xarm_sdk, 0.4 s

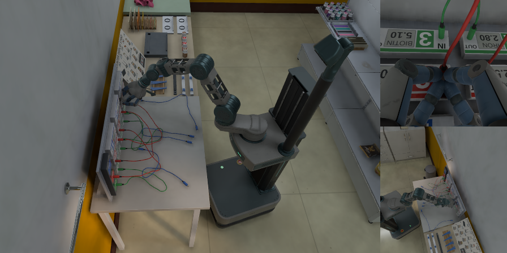R 688 -379 980, 64 -11 -76, 67 57 48, 6, tips 0 -16 155, 14 0 155, 0 9 152, -8 0 152. Base. Camera 752 764 2189, -23 -57 -79, -94 33 4
arm.set_servo_cartesian([688.2, -379.5, 979.7, 147.9, 25.9, 115.4])
arm.set_gripper_position(31)
arm.move_thumb(0.0, -15.6, 154.6)
arm.move_index(13.7, 0.0, 154.6)
arm.move_middle(0.0, 9.2, 152.1)
arm.move_ring(-8.5, 0.0, 151.8)
base.move(0.0, 0.0, 0.0)

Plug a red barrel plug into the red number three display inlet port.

arm.set_servo_cartesian([694.5, -383.4, 981.0, 142.9, 21.7, 113.4])
arm.set_gripper_position(0)
arm.move_thumb(0.0, 8.4, 138.6)
arm.move_index(-21.3, 0.0, 125.6)
arm.move_middle(0.0, -19.8, 128.1)
arm.move_ring(20.5, 0.0, 127.8)
base.move(0.1, 0.0, 0.0)
